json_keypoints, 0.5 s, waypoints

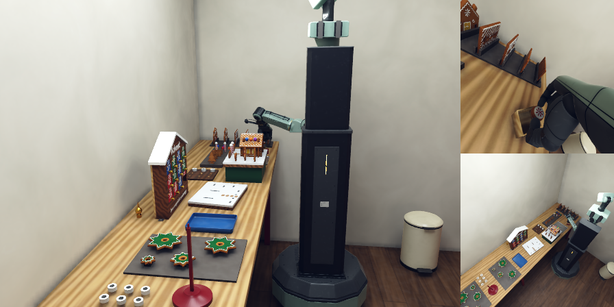R 365 358 918, 0 0 -100, 95 -31 0, 16, tips 23 32 129, 23 81 130, 8 53 82, -14 50 73. Base. Camera -2274 249 1611, 95 12 -28, 12 -99 -2
{"arm": {"points": [365.2, 358.1, 1037.7, 348.1, 363.9, 917.7, 382.5, 352.5, 917.7], "thumb": [22.9, 31.5, 128.8], "index": [22.9, 80.9, 130.2], "middle": [8.1, 52.9, 81.7], "ring": [-13.5, 49.8, 72.6]}, "base": [0.0, 0.0, 0.000]}

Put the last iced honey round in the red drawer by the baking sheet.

{"arm": {"points": [364.9, 359.2, 1017.2, 349.6, 364.3, 897.2, 380.1, 354.5, 897.2], "thumb": [22.3, 34.6, 127.5], "index": [22.9, 78.2, 129.2], "middle": [8.1, 52.9, 81.3], "ring": [-13.5, 49.8, 72.7]}, "base": [-0.1, 0.0, 0.000]}
